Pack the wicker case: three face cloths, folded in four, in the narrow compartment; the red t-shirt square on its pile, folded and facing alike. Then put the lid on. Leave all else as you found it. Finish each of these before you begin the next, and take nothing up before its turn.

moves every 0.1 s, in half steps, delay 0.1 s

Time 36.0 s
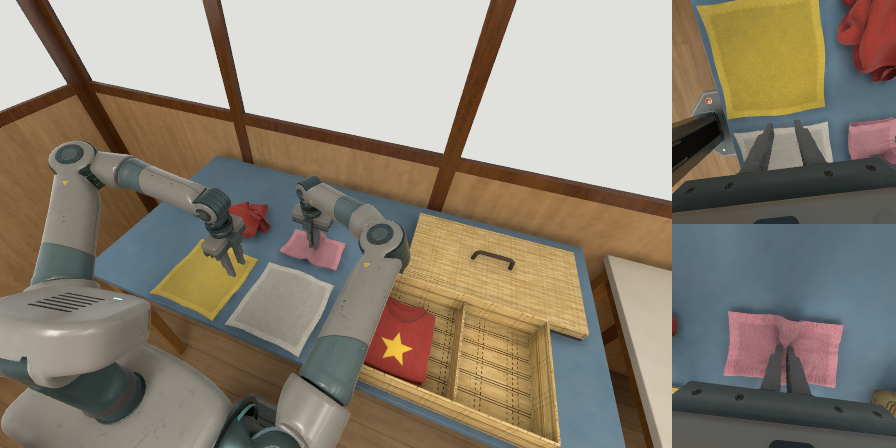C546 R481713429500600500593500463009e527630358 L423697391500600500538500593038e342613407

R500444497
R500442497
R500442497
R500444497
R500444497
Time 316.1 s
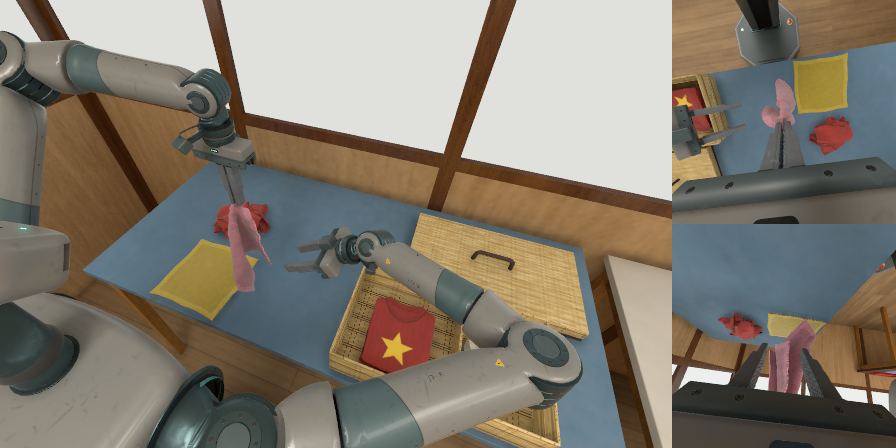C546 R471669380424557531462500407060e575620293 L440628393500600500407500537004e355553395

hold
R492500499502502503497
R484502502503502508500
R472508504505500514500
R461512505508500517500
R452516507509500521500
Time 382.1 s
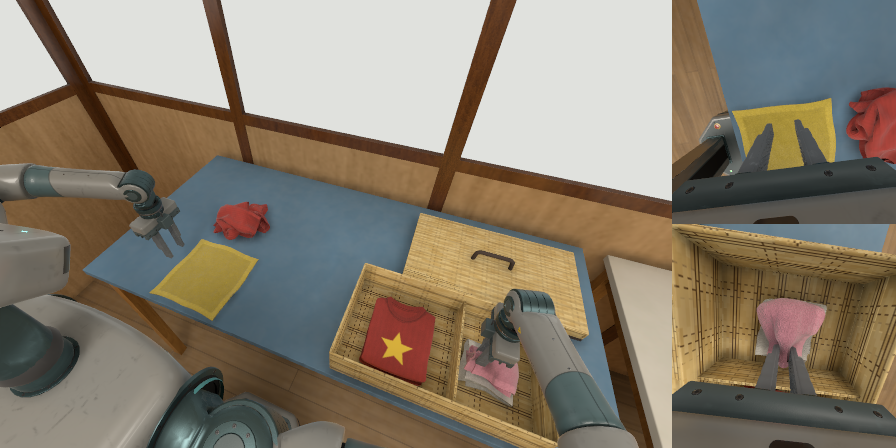C546 R596705327500600501462501407017e576619245 L369697409500600500537500593040e287614389

R496518498
R497518500
R497514500
R497510500
R497506500
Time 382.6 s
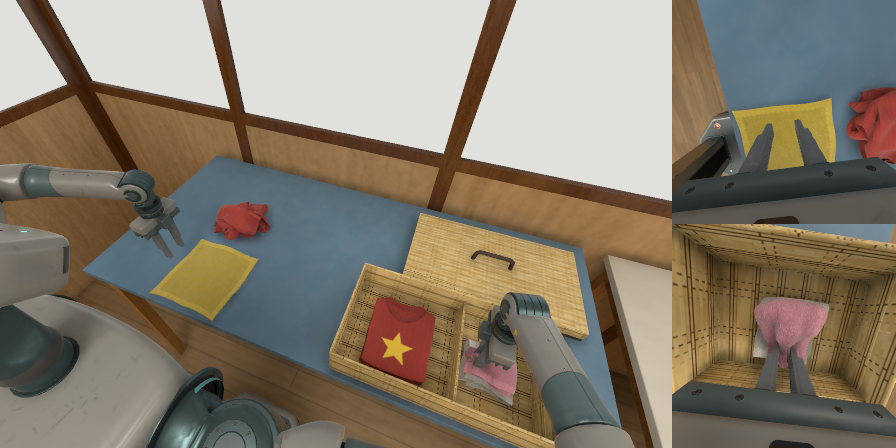C546 R595708327500600500462500407017e577619246 L369697409500600500537500593040e287614389

hold
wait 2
R502500503
R503500508
R507500515
R511500521
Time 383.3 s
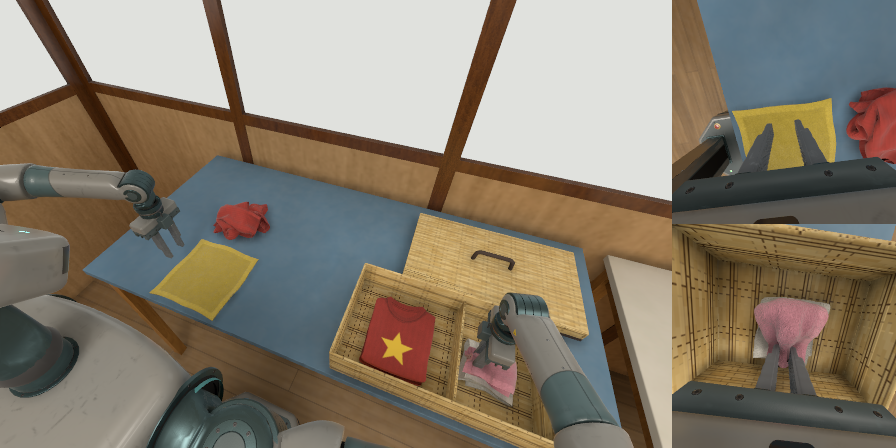C546 R595709327500600500462500407017e577619248 L369697409500600500537500593040e287614389

R516500528
R517500532
R518500537e505490546 Le500500500
R519500538
R520500540
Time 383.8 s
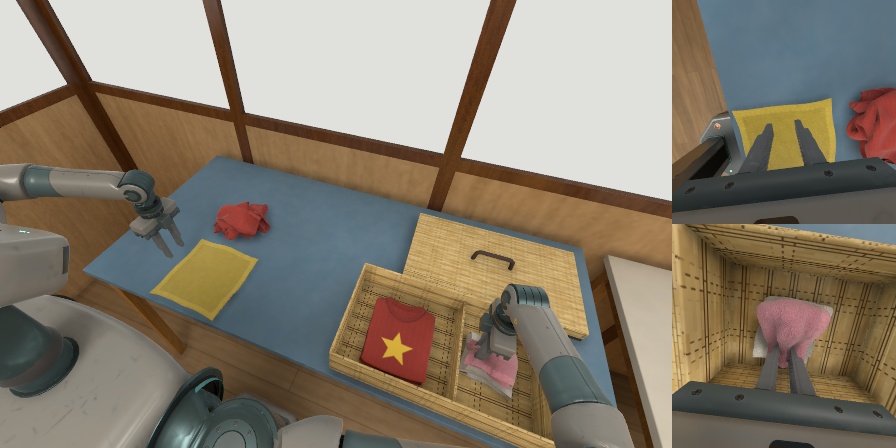C546 R599709334500600500462500407017e578618255 L369697409500600500537500593040e287614389

R521500537
R518500534
R516500531
R513500523
R508502517
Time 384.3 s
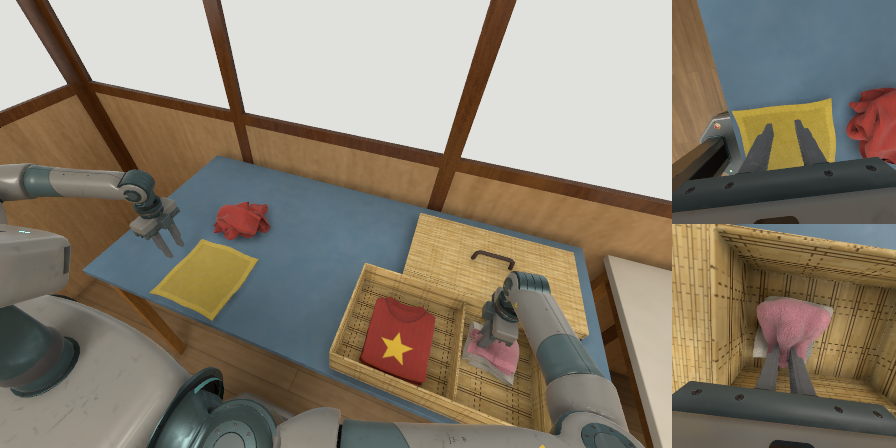C546 R603709341500600500462500407017e578618263 L369697409500600500537500593040e287614389

hold
hold
R500500500
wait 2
R500492500
R500484500
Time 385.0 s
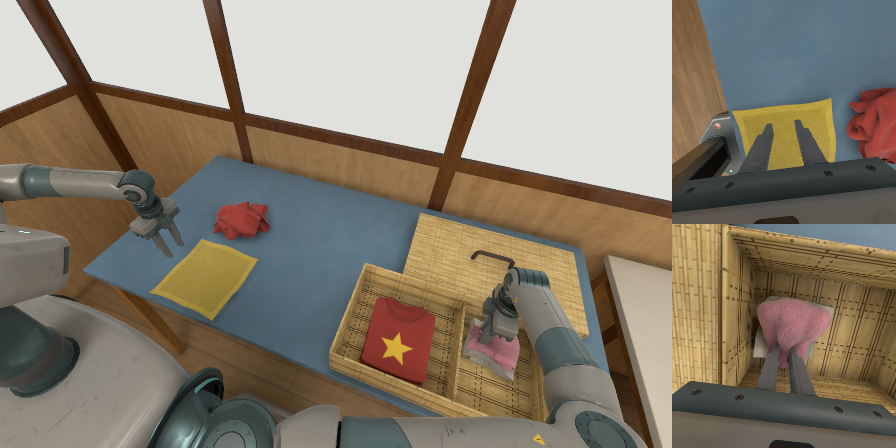C546 R604709343500600500462500407017e578618265 L369697409500600500537500593040e287614389

R499468498
R499456496
R498444494
R496438495
R496438495
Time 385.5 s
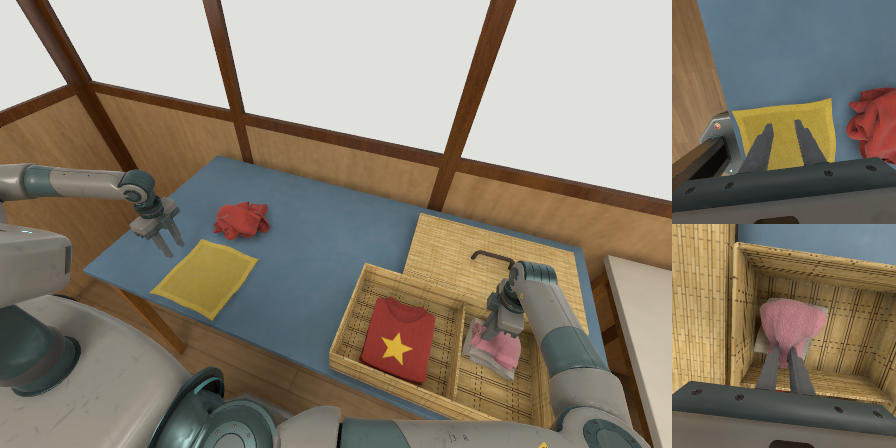C546 R604700342500600501462501407017e578616262 L369697409500600500537500593040e287614389

R496442495
R498452494
R497464492
R495478486
R490490477
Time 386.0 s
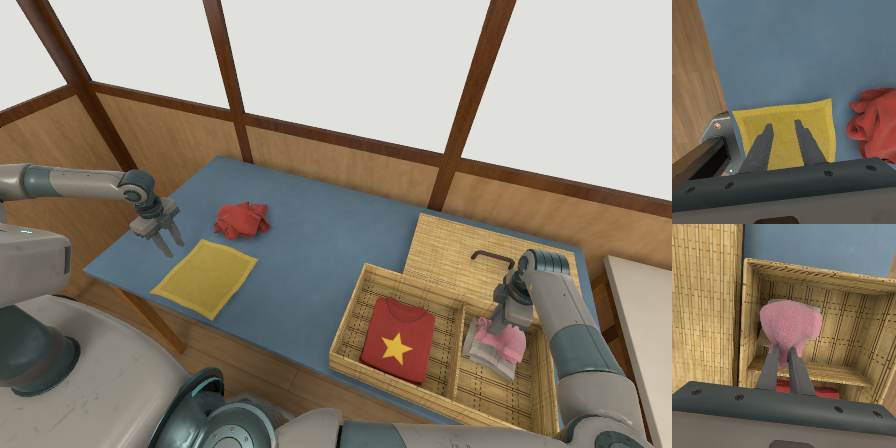C546 R603691341500600501462501407017e578614260 L369697409500600500537500593040e287614389

R488496464498500501500
R483498452
R480500437497500502500
R476500430496500501500
R475502421494500502500
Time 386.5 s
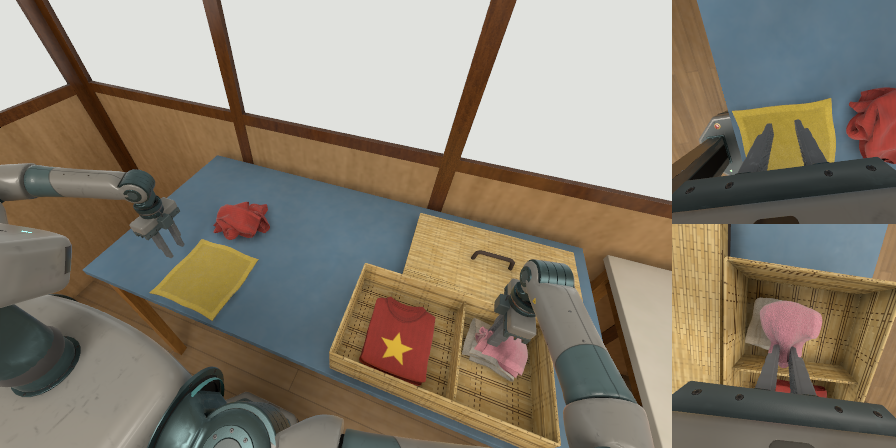C546 R600691331500600499463499407017e577616250 L369697409500600500537500593040e287614389

R473502420494500502500
R472502418492502503500
R473502420492502503500
R477504427492500503500
R478504436492500503500
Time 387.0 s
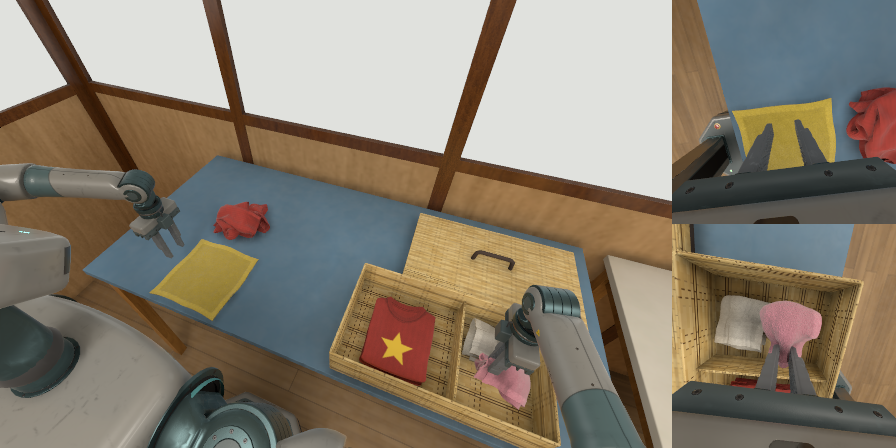C546 R595692314498600495462495408017e574619236 L369697409500600500537500593040e287614389

R482504451492500503500
R486506463492500503500
R489514479492500503500
R490522487491500505500
R491532495491502505500
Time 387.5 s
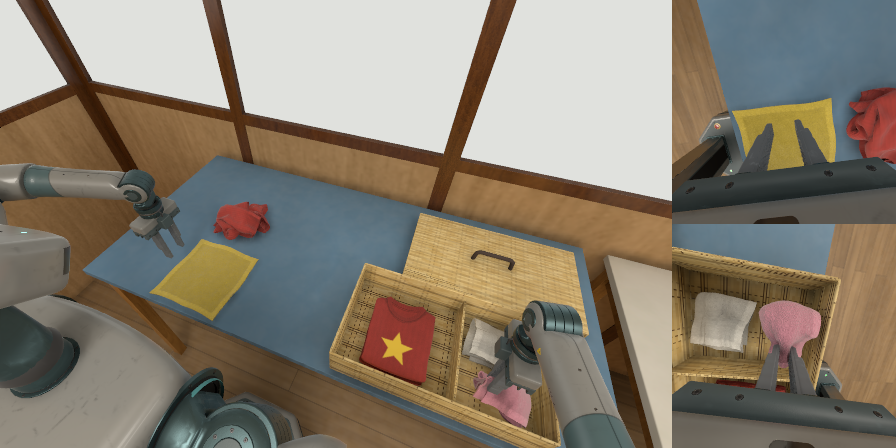C546 R592695307496599490463489408017e573620232 L369697409500600500537500593040e287614389

R489538499491500505500
R490536500491500502500
R493528500494500502500
R494516499496500501500
hold
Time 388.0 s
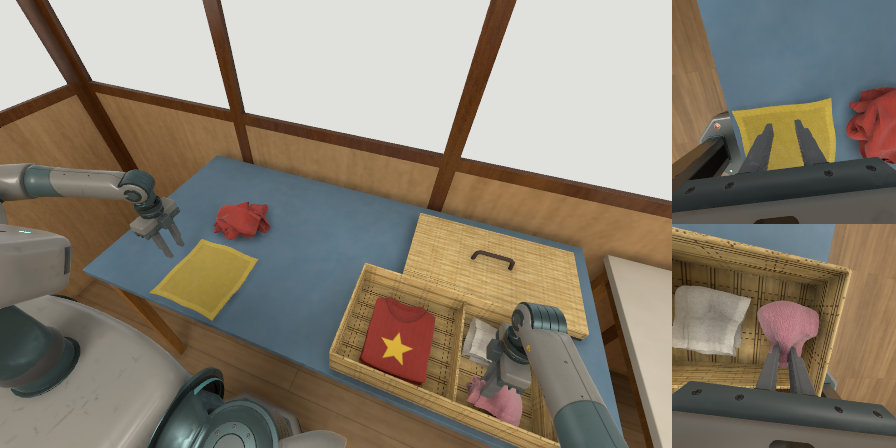C546 R591702307494599485463484409017e574620236 L369697409500600500537500593040e287614389

hold
hold
R497502500
R497506500
R496514501
R497518502
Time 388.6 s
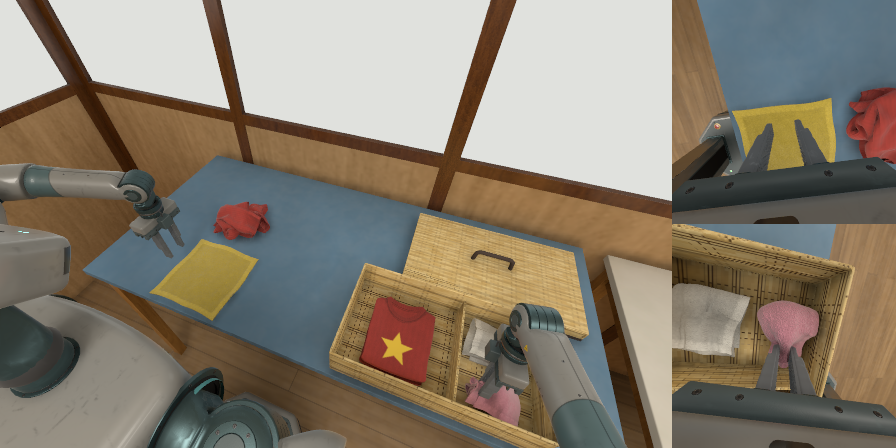C546 R590703307494599485463483409017e574620237 L369697409500600500537500593040e287614389

R495522504
R494522502
R494522502502500499500
R495518504504500499500
R496518505508500497500
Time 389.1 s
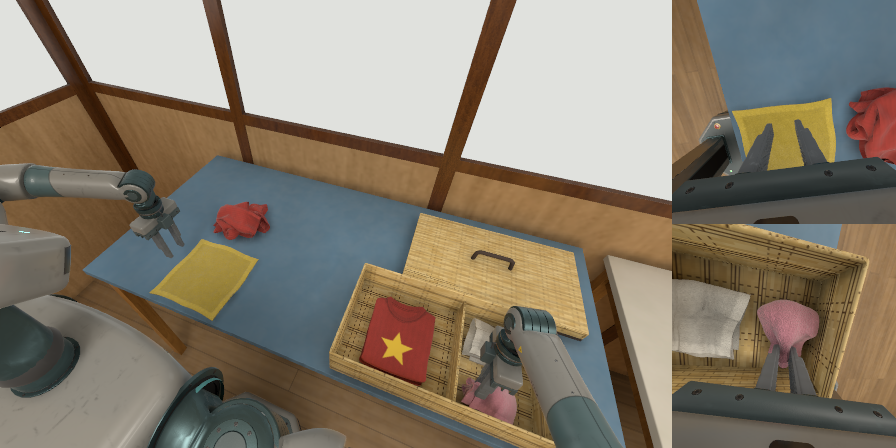C546 R590708308494599485463484408017e575621238 L369697409500600500537500593040e287614389

R496516505512500496500
R496516505514500495500
R496514508515500493500
R496510508514500495500
R498506504512500496500
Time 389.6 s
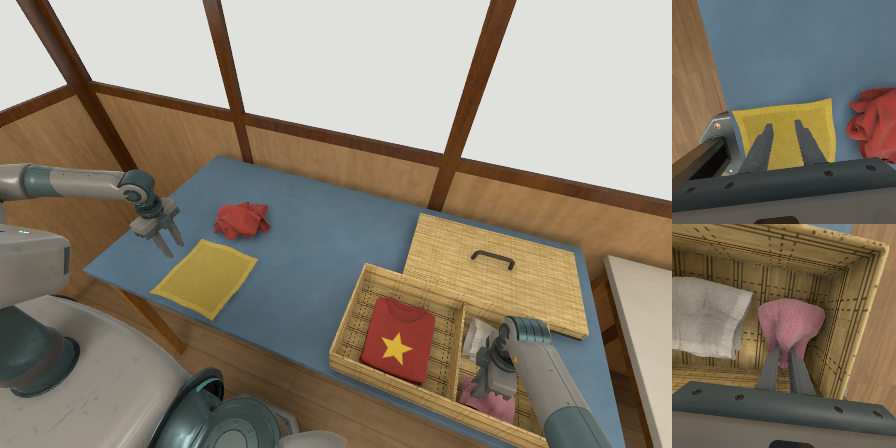C546 R589712310497600493463493407017e573621234 L369697409500600500537500593040e287614389

R498502501
hold
R498500501
hold
hold
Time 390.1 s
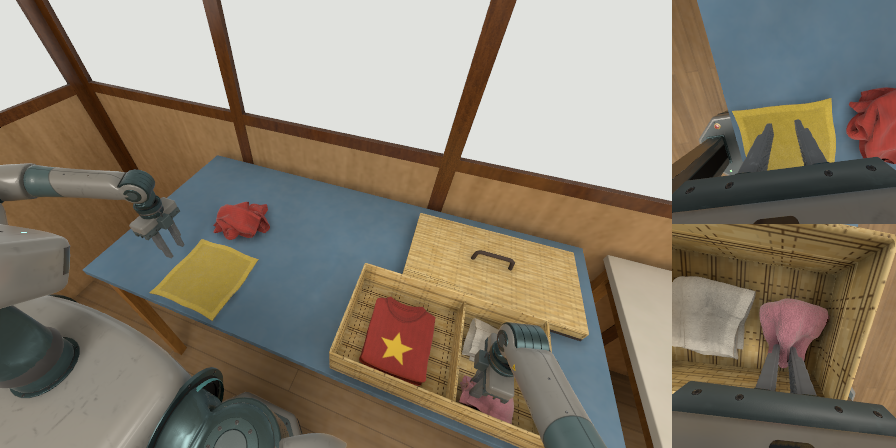C546 R589712310498600497463497407017e573621232 L369697409500600500537500593040e287614389

hold
R499502498
R502506499503502498500
R502510499
R504512499506500498500
R504512499
R504512499506500498505
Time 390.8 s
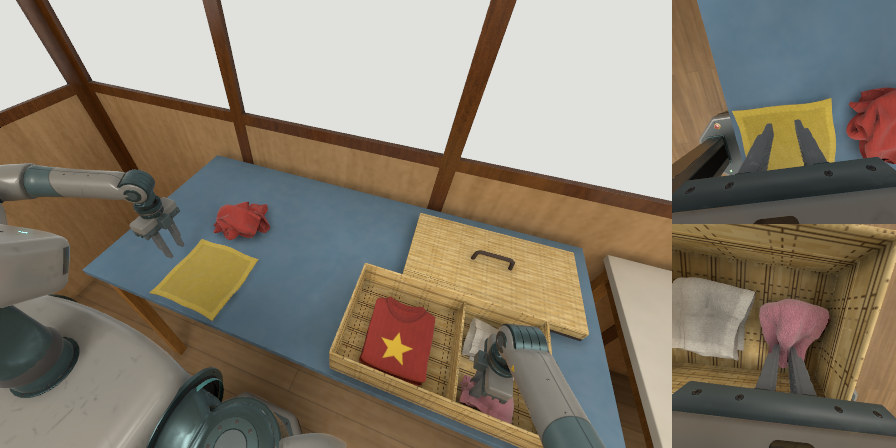C546 R590714311499600499462498407017e573622232 L369697409500600500537500593040e287614389

hold
R502510496503500498510
R500508497502500499508
R499506496500500500504
hold
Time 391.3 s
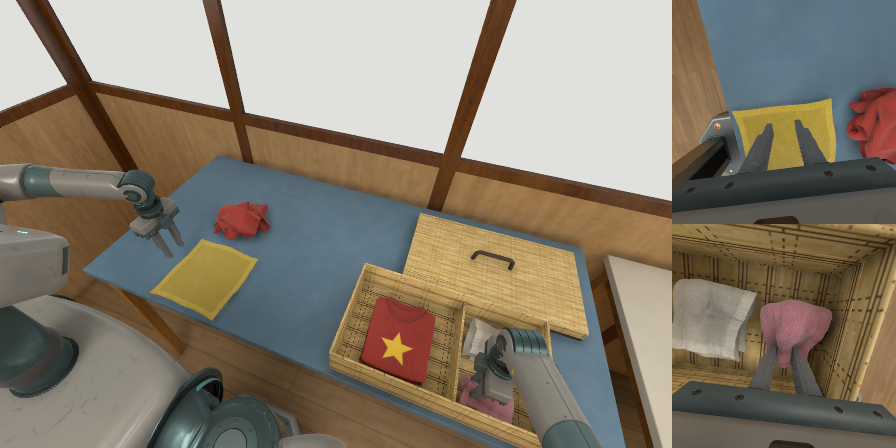C546 R590714311500600500462501407027e573622231 L368697409500600500537500593040e287614389

R499506496500500500506
hold
R500506493500500500506
hold
R499506496500500500506
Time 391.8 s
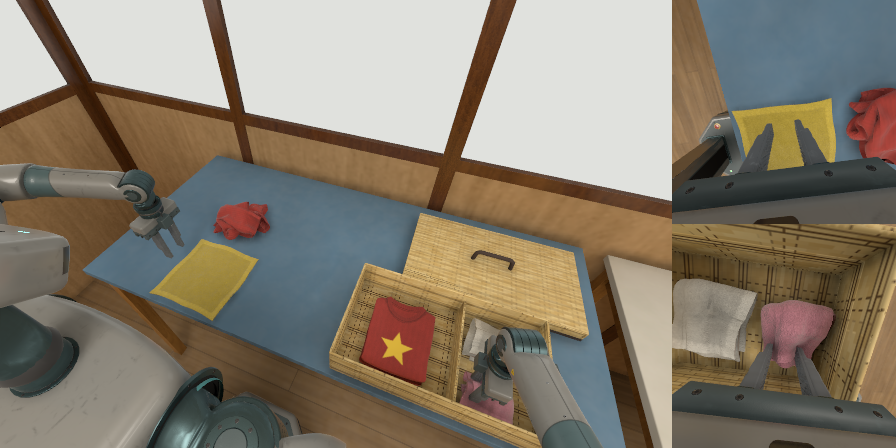C546 R590714311500600500462501407042e573622231 L368697409500600500537500593040e287614389

R499506496
R499504496500500500506
hold
R499504496500500500506
hold
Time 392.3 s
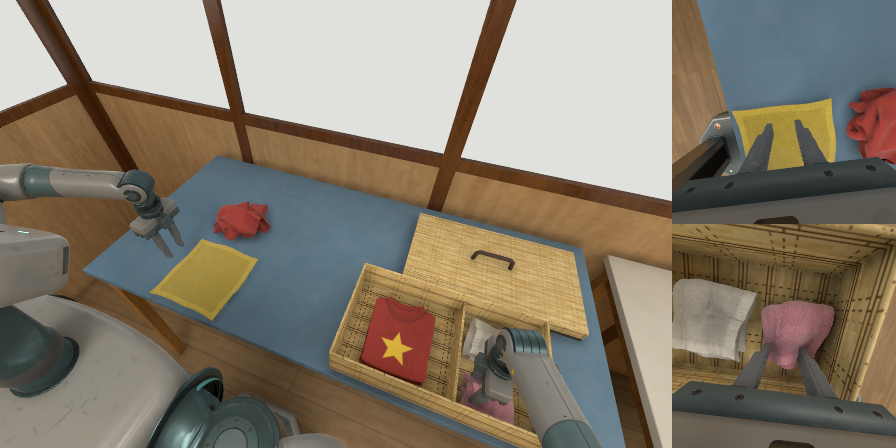C546 R590714311500600500463500407058e573622231 L369697409500600500537500593040e287614389

R499506496500500500506
hold
R499504496501500502506
hold
hold
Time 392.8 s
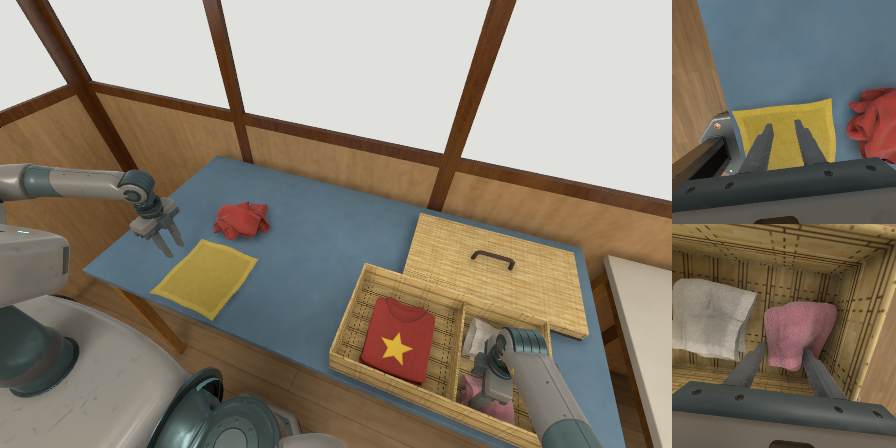C546 R590714311500600500463500407069e573622231 L369697409500600500537500593040e287614389

hold
R499498496
R499488496
R499474496
R499462496
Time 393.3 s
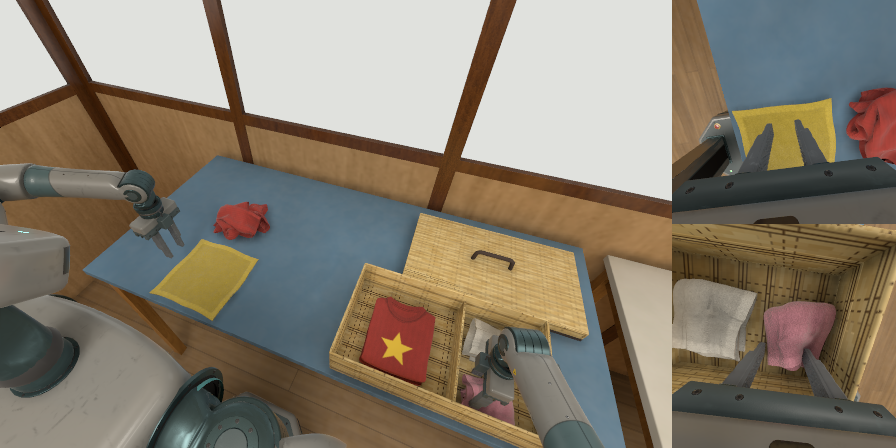C546 R590713311499600500463500407070e572622231 L369697409500600500537500593040e287614389

R499452498
R497446500
R494442502
R488440504
R480436510
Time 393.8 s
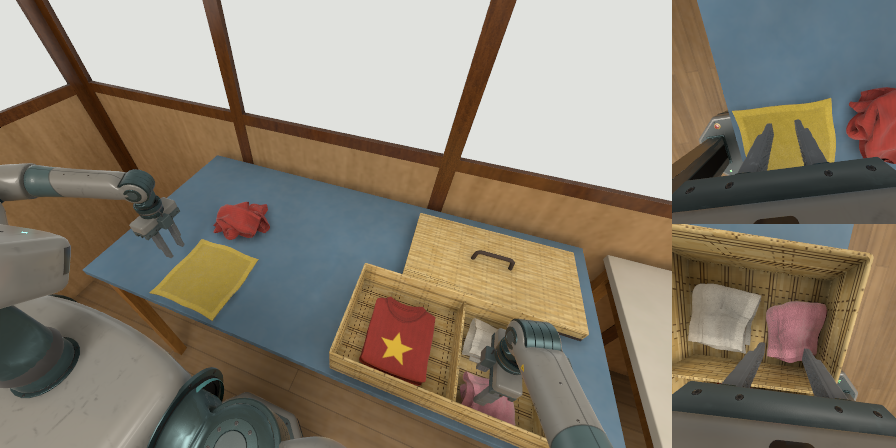C546 R590703311500600501463501407070e572621229 L369697409500600500537500593040e287614389

R473432514
R466426518
R463426521
R461432522
R465440520
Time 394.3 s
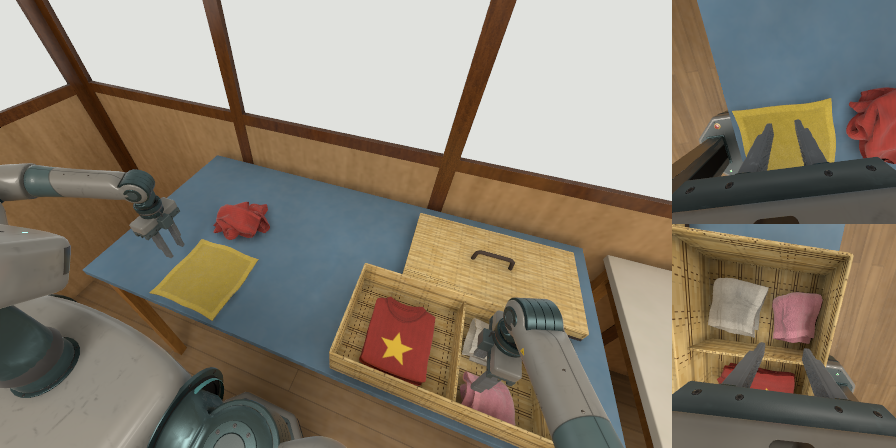C546 R583687315500600501463501407070e572620230 L369697409500600500537500593040e287614389

R469454516
R479468511
R486482505
hold
hold
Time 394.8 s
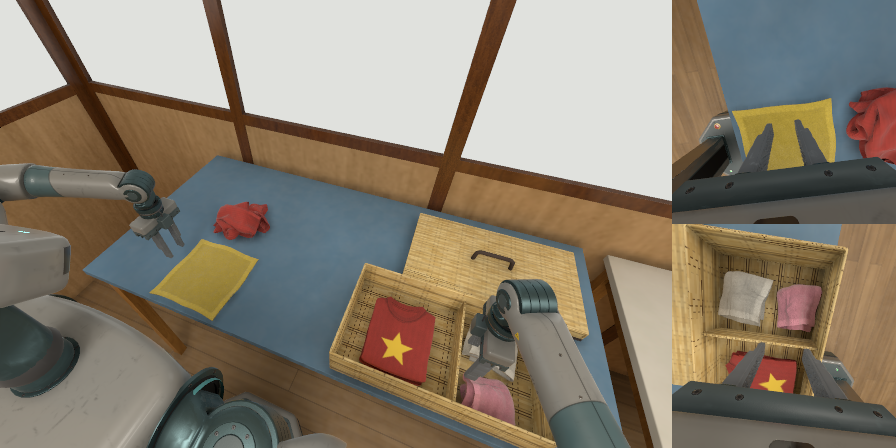C546 R579681318500600501463501407070e573619232 L369697409500600500537500593040e287614389

R499498498
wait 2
R500498497500502500500
R500498497500504500497
R504500495500510500500
R505500494500514500500
R508502491500518500500
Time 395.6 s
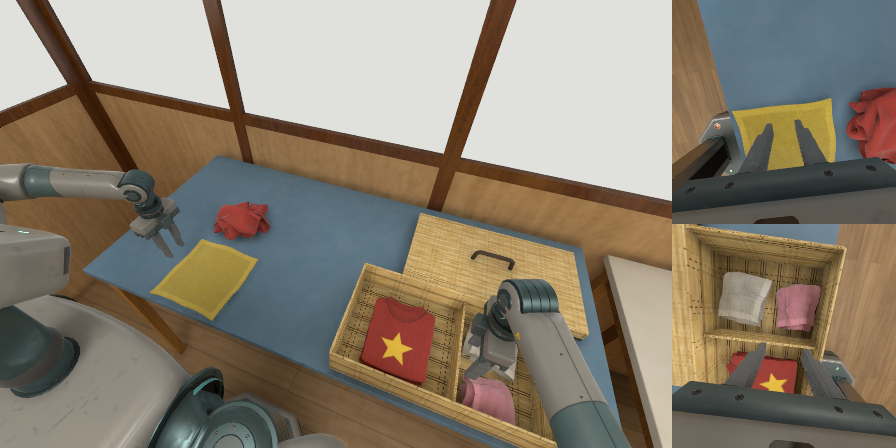C546 R579681317499600501461500408067e573619232 L369697409500600500537500593040e287614389

R513502490500522500497
R516504488501528502500
R517504487501532502500
R519506485501534502500
R519506485501536502500
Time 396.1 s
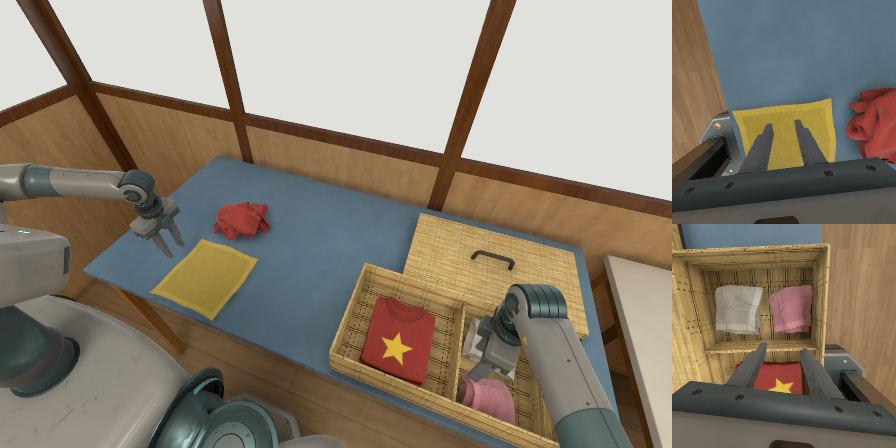C546 R583682315499600501443500418064e572619230 L369697409500600500537500593040e287614389

R521508484500540503500
R522508483500544503496
R524508482500546503500
R525508480500546503500
R527510479500546503500
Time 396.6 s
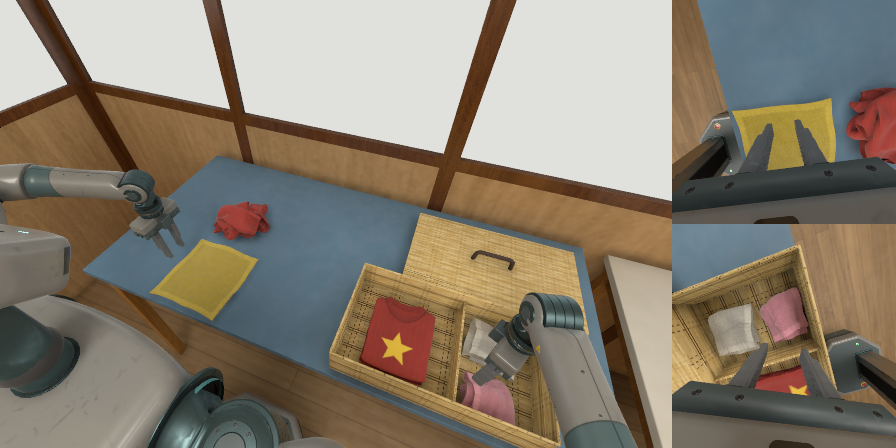C546 R588684312497600502421498439060e571620227 L369697409500600500537500593040e287614389

R528510481500548503497
R528510481500548503500
R528510481500548503500
R528512481500548503500e498508494
R527514479498548504497e499510496 Le500504503
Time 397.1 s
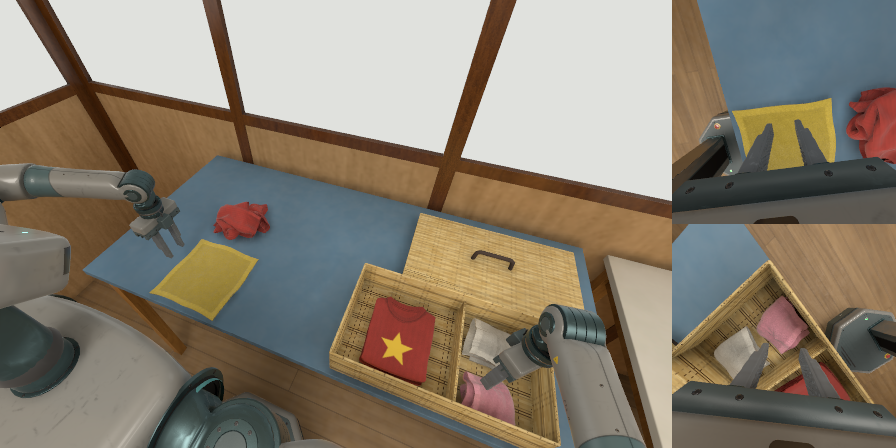C546 R594687308495600503405496470057e570620225 L369697409500600500537500593040e287614389

R525514480498548504500
R524512482498546504500
R524514482497542502500
R523514485497540502497
R522514486498538501500
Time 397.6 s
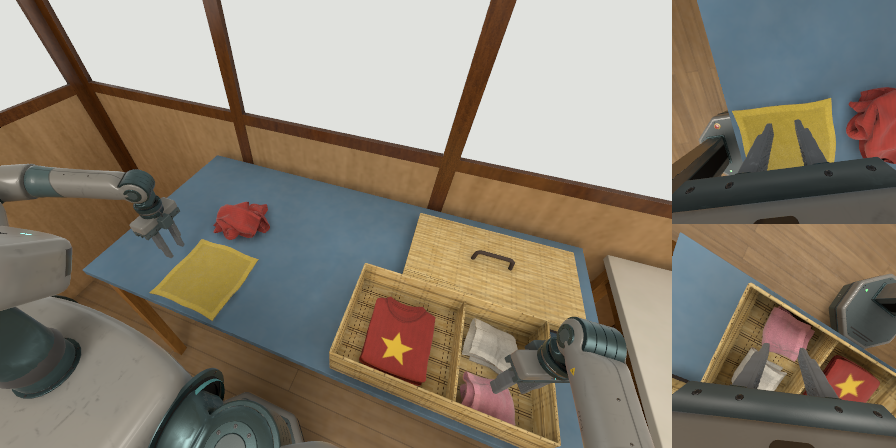C546 R600690304493600503400493504051e570621224 L369697409500600500537500593040e287615389

R520514487500536503500
R519514485500532503500
R517514487498528501497
R514514489498524501500
R511514489498520501500
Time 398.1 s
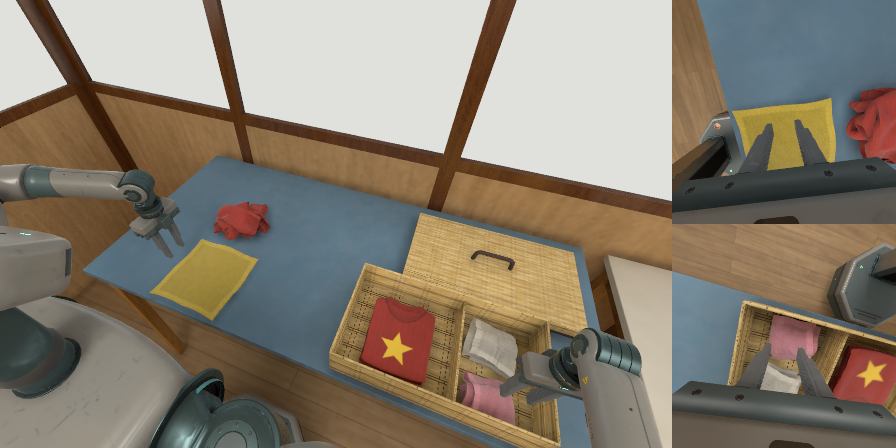C546 R604694302491600504404491528048e570621224 L369697409500600500537500593040e287615389

R508514491498516501500
R505514494498512501500
R503516498
R502518499
R500520497
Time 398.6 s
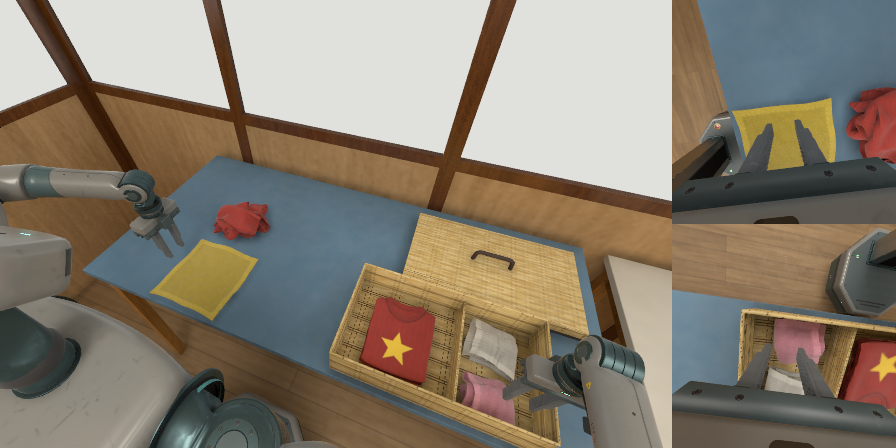C546 R606698300491599504408490538048e570621225 L369697409500600500537500593040e287615389

R500524497
R500526497
R500528497
R499528498
R499528498
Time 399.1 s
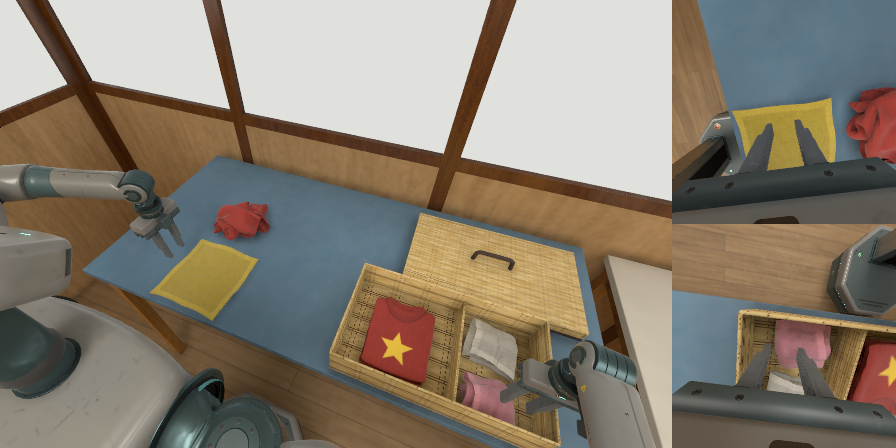C546 R607703300491599504408490538048e570621225 L369697409500600500537500593040e287615389

R499524498
R499520498
R499516498
R499512498
hold
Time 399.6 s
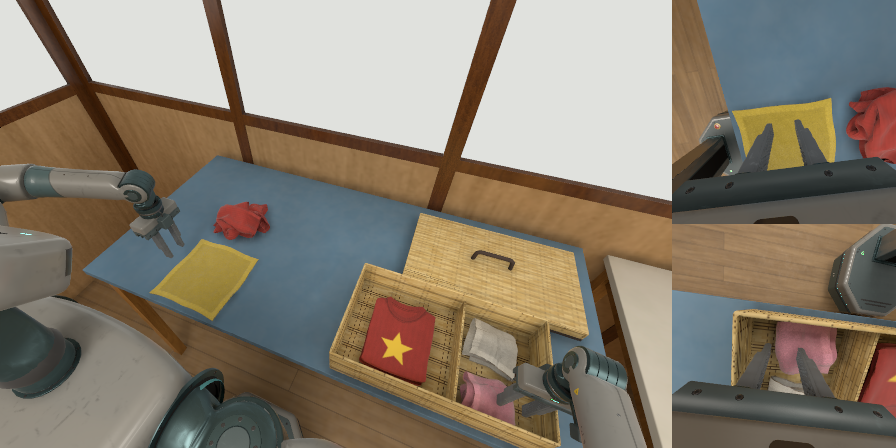C546 R607709300491599504408490538048e571622226 L369697409500600500537500593040e287615389

hold
hold
R499500498
R500506500
R500514500
R500520500
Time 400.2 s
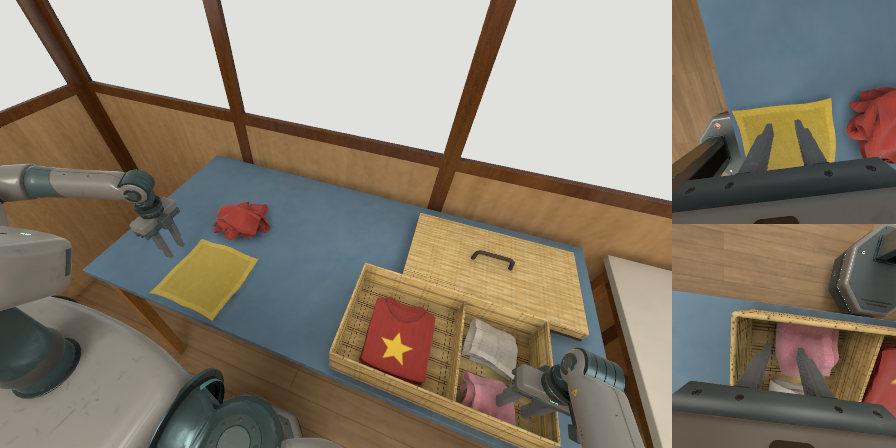C546 R607710300491599504408490538048e571622226 L369697409500600500537500593040e287615389

R499524498
R500524497
R500520497
R500516497
hold
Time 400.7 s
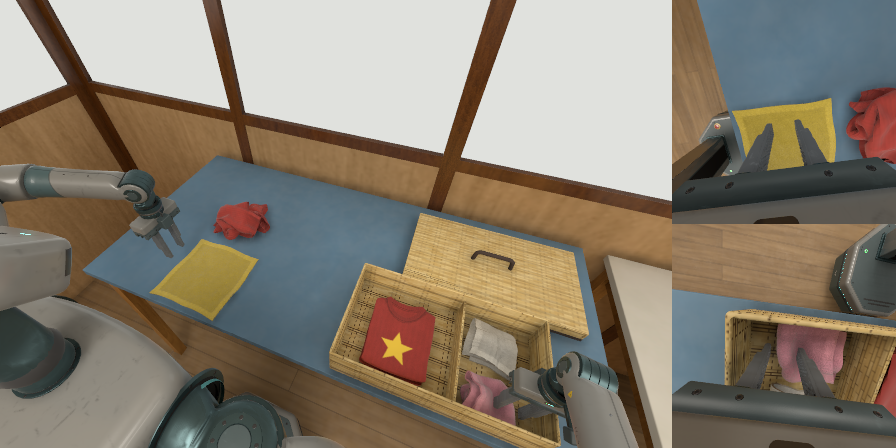C546 R607715300490599504408490538048e571622228 L369697409500600500537500593040e287615389

hold
hold
R500506497499500498494
hold
hold
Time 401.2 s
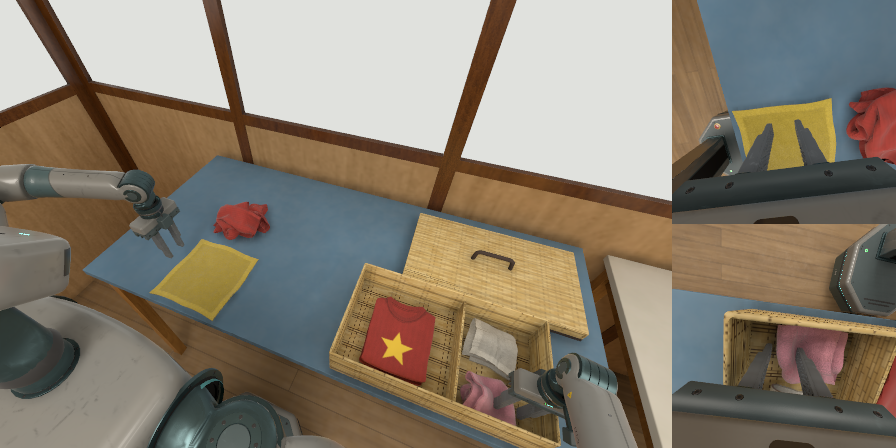C546 R607715300490599504408489537043e572622228 L369697409500600500537500593040e287615389

hold
R499504496499500498495
hold
R501504494499500498495
R502506496
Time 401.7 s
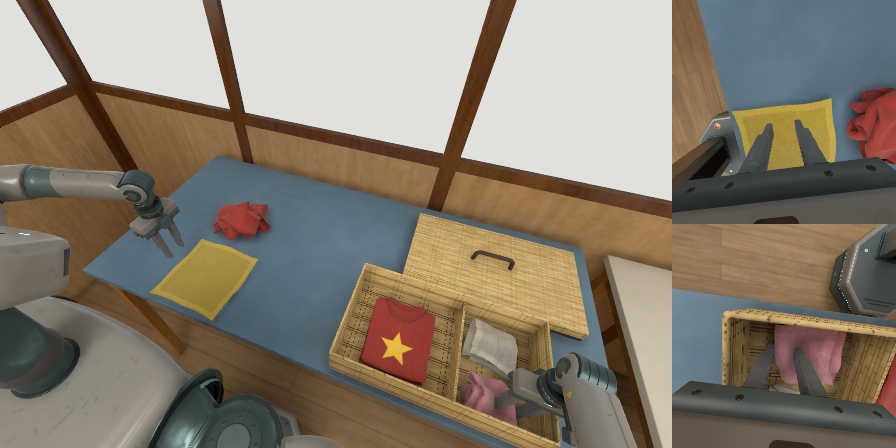C546 R607715300490599504408489537034e572622228 L368697409500600500537500593040e287615389

hold
hold
R502504496499500498493
hold
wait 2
R502506496500502497495
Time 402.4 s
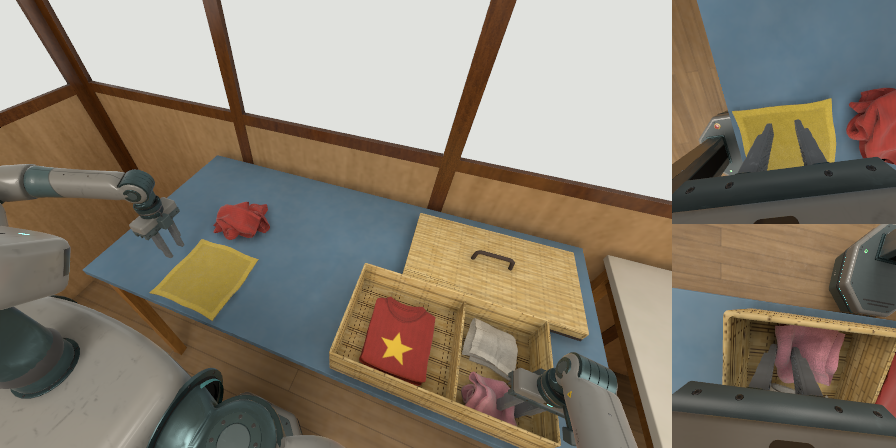C546 R607715300490599504408489537028e572622228 L368697409500600500537500593040e287615389

hold
R501506494
R501506494499500498500
R501506494499500498494
hold
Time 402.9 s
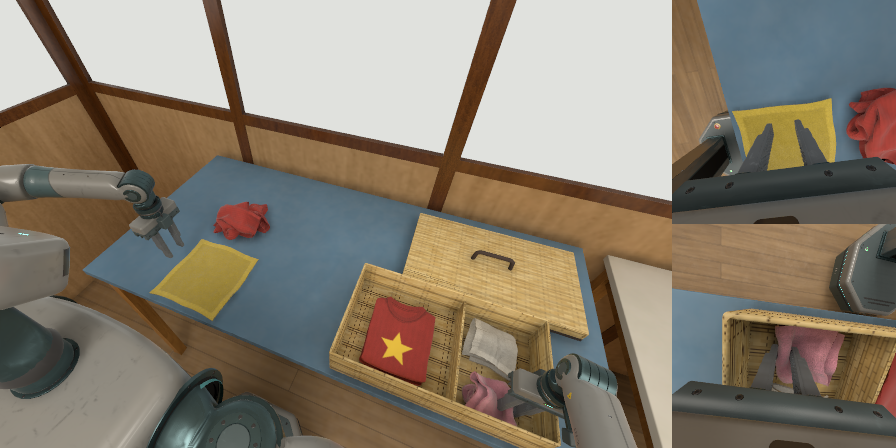C546 R607715300490599505408489537020e571622228 L368697409500600500537500593040e287615389

hold
R502506496
R502506496497500500490
R502506496497500500490
R500506497499500498493
R500506497499500498493
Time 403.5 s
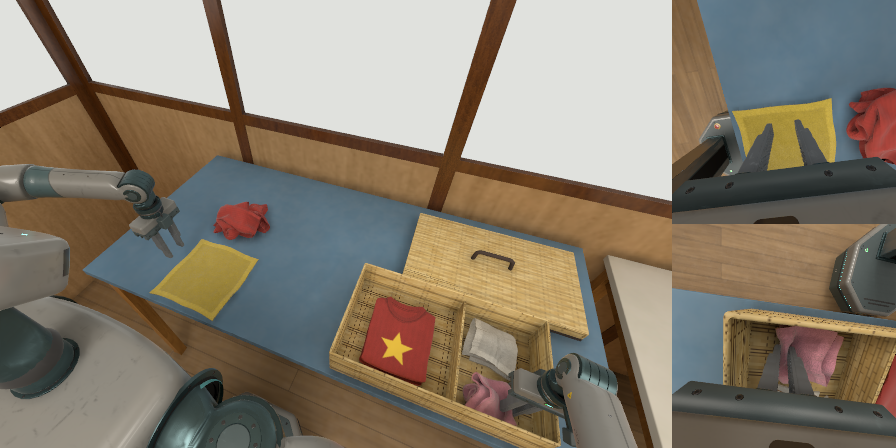C546 R607715300490599504408489537012e571622228 L368697409500600500537500593040e287615389

R499506496499500498494
R499506496499502498494
R500508497499502498495
hold
hold
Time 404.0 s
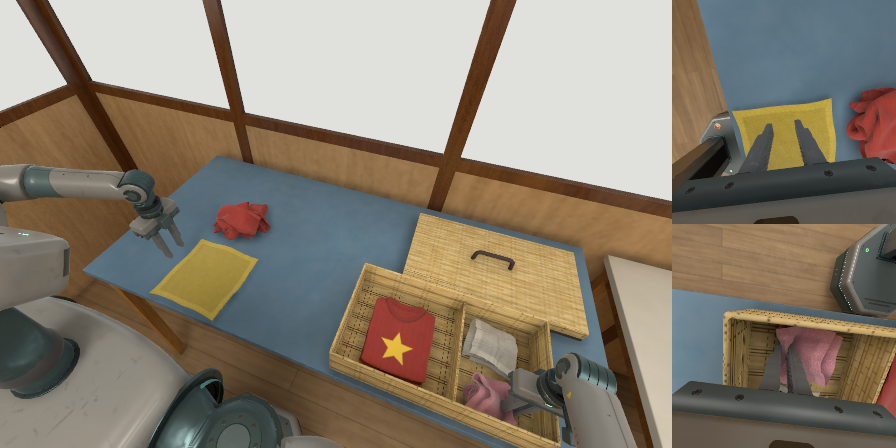C546 R607715300491599504408490537011e571622228 L369697409500600500537500593040e287615389

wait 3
R498500497
R494494499
R491482502
R488470507500500500500
R485456509
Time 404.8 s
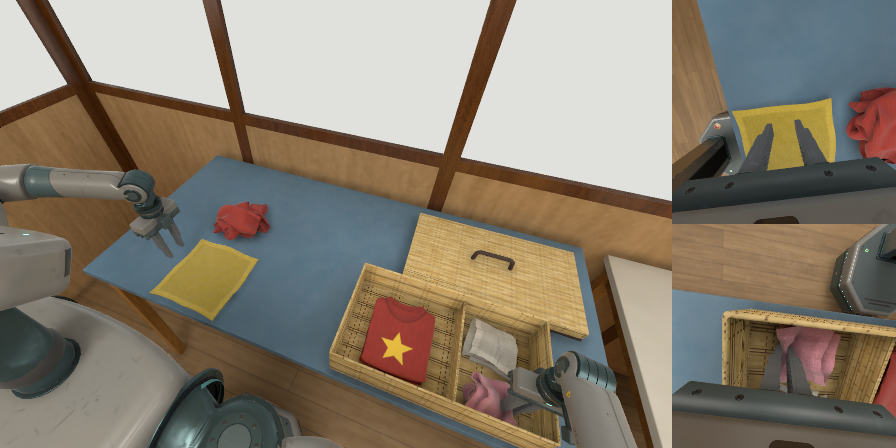C546 R606713301491600504408490538010e571622227 L369697409500600500537500593040e287615389

R481448512
R480446510
R483446511
R486448508
R488448507499500498500
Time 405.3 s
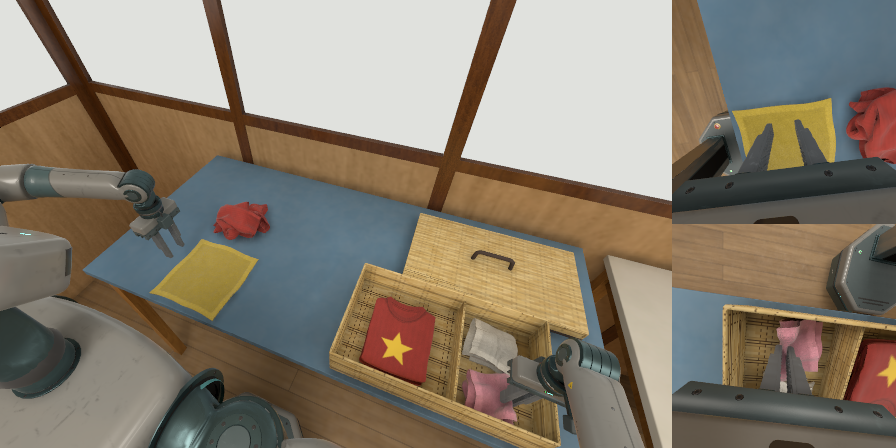C546 R603702303491600504408490537010e571621225 L369697409500600500537500593040e287615389

R489446506499500496500
R489442506497500492500
R489440506497500492500
R489442506495500491500
R489448506495500491500
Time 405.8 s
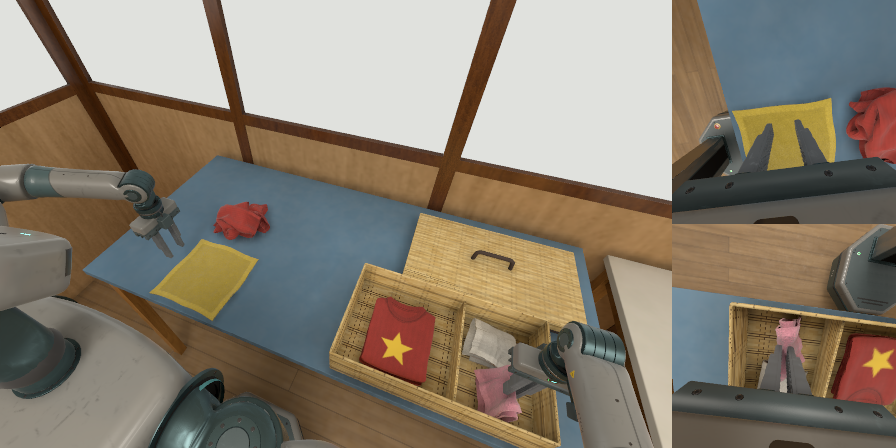C546 R601691304496600502407495538010e570620225 L369697409500600500537500593040e287615389

R492454506497500492500
R492464503498500494500
R496474501498500494500
R497484500
R497492500
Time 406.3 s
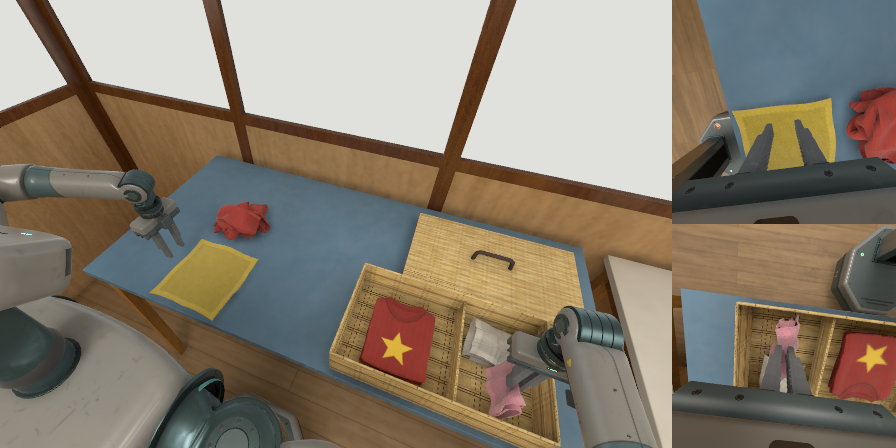C546 R600684305501600500407501538010e570620225 L369697409500600500537500593040e287615389

hold
hold
hold
hold
hold
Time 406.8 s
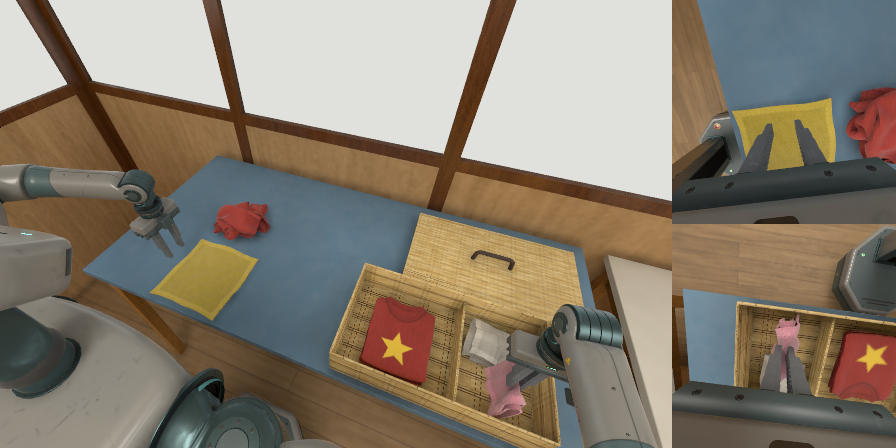C546 R600683306501600500407501538010e570620225 L369697409500600500537500593040e287615389

hold
hold
hold
hold
hold
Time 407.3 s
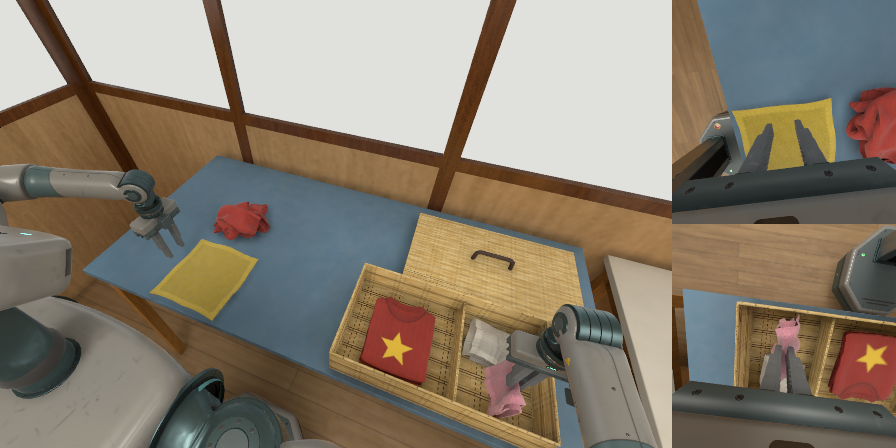C546 R600683306501600500407501538010e570620225 L369697409500600500537500593040e287615389

hold
hold
hold
R491498502
R482498506
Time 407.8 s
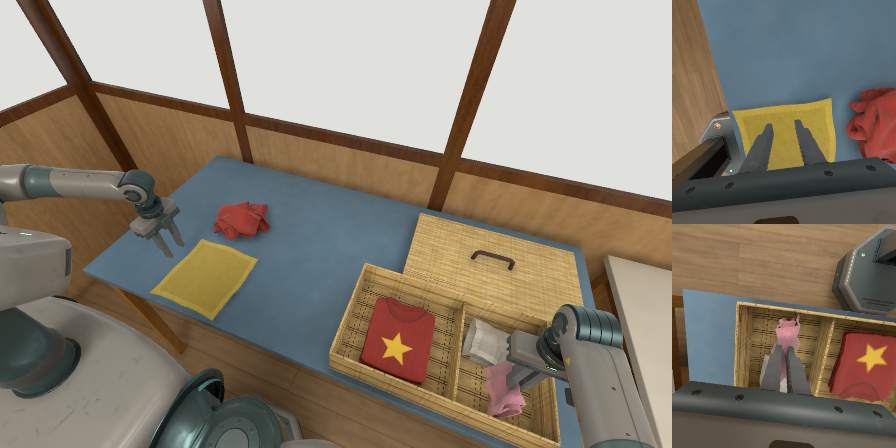C546 R600683306501600500407501538010e570620225 L369697409500600500537500593040e287615389

R468498514
R457496520
R451496522
R449498522
R456498519
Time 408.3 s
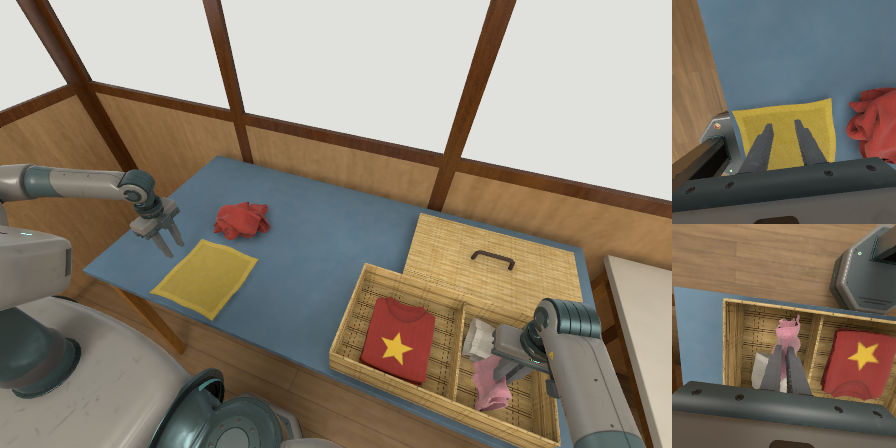C546 R592683310501600500407501538010e571620227 L369697409500600500537500593040e287615389

R467498513
R480502507
R491508502501500502500
R499516498500500503500
R505522496501500504500
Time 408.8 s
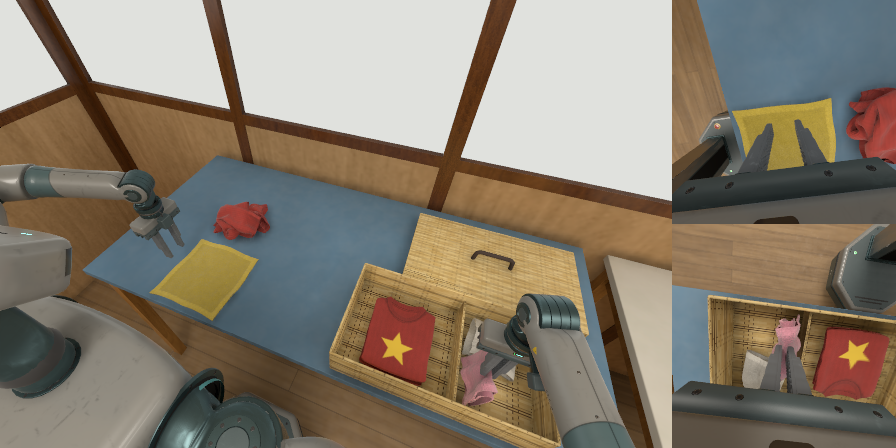C546 R588685312500600500407500538010e571620228 L369697409500600500537500593040e287615389

R505526496
R506530495502500503500
R505530496502500503500
R505528496502500503500
R502522496502500503500
